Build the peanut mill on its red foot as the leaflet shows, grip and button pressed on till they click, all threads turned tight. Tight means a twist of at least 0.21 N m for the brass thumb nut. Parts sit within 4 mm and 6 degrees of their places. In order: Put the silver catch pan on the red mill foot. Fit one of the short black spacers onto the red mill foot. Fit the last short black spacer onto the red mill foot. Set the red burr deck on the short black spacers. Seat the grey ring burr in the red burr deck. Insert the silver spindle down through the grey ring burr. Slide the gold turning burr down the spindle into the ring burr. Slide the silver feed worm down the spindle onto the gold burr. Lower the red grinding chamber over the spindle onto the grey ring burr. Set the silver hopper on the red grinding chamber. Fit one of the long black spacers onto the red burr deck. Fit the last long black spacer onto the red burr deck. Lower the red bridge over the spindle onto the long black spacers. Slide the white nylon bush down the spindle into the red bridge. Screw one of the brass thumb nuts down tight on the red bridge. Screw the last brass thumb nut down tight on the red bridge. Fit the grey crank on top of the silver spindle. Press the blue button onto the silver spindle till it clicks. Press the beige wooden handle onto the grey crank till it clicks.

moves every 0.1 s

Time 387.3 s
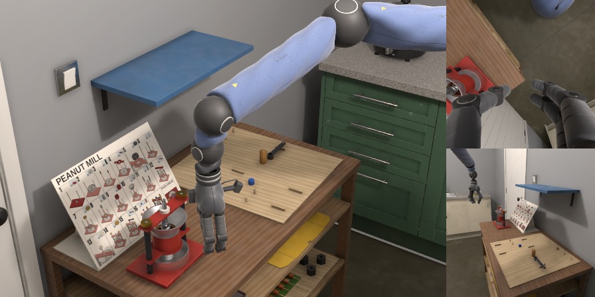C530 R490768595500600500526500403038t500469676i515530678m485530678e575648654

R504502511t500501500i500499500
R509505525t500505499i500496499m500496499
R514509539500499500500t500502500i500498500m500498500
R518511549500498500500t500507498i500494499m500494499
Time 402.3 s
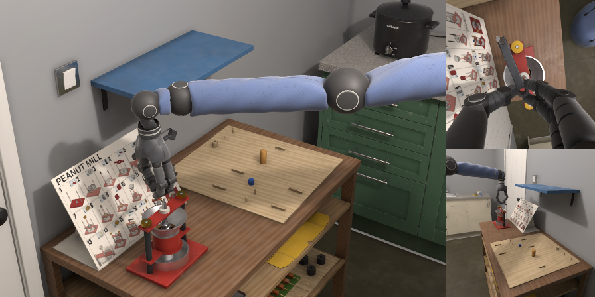C530 R451766650504600504566501425007t500485676i515515678m485514678e578687642

R501502491e493479490
R504498497e496489495
Re499496499
Re499497499
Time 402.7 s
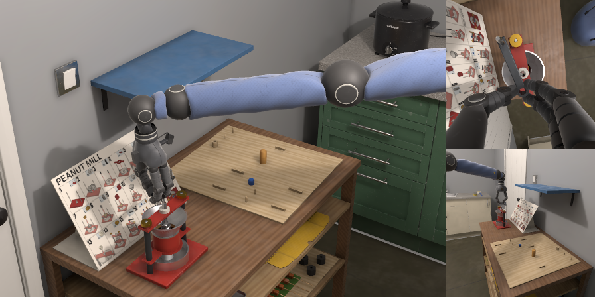C530 R449767648504600504566501425007t500485676i515515678m485514678e576682640

Re498497497
hold
hold
R512498503501505500500e503519501
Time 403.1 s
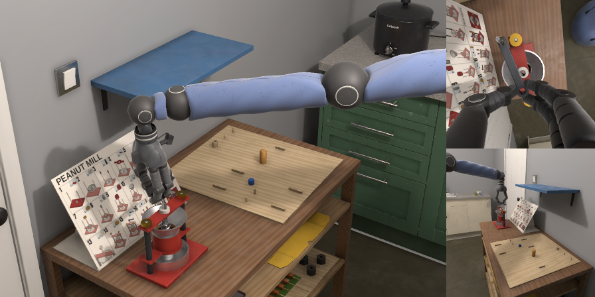C530 R449767648503600505566501425007t500485676i515515678m485514678e577683640

R517499508502511499500e511535504
R519503509502512499500e508528503
R514499506502510499500
R509499501
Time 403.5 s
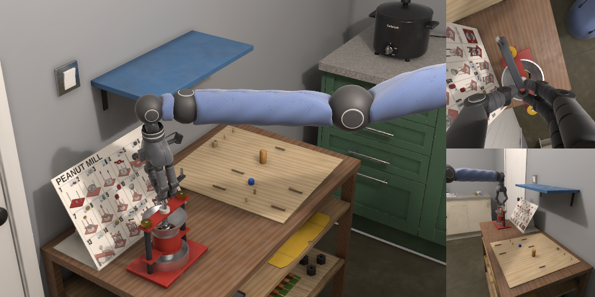C530 R454768652505600506554503416007t500485676i515514678m485514678e582701641

R505498498501502499500
hold
hold
hold
